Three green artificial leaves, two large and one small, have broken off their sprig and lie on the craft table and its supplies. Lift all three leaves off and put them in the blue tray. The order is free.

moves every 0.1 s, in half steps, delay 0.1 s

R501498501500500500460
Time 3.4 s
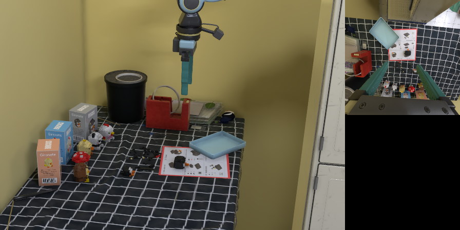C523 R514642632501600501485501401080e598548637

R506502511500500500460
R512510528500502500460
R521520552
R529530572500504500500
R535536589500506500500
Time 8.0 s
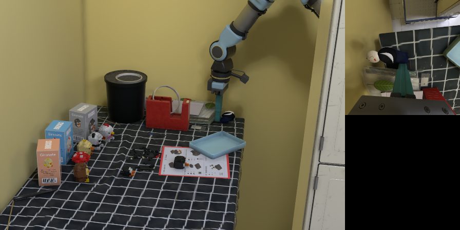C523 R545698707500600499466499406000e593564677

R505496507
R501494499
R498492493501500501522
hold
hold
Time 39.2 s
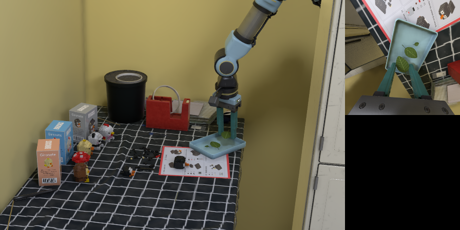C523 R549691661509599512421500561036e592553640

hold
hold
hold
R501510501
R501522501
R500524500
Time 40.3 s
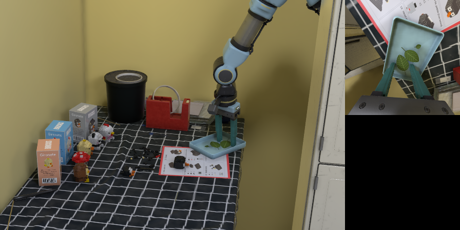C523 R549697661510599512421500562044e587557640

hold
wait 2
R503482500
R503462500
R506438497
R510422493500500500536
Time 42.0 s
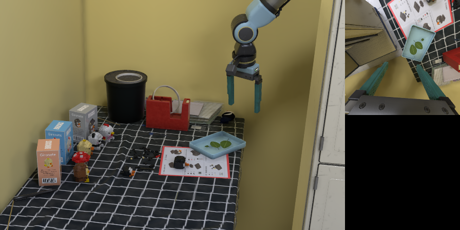C523 R559664653510599513421500562080e618539637

hold
hold
hold
hold
hold
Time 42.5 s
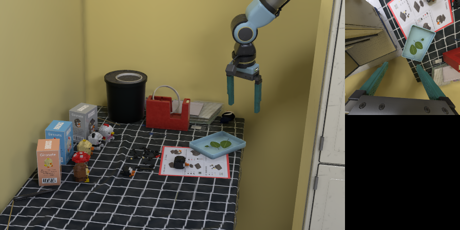C523 R559664653510599513421500562080e618539637

hold
hold
hold
hold
hold
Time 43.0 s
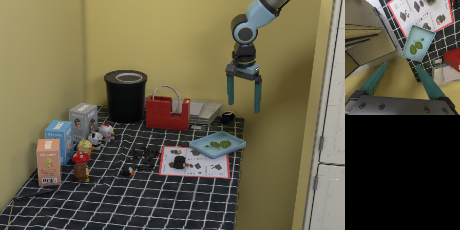C523 R559664653510599513421500562080e618539637

done
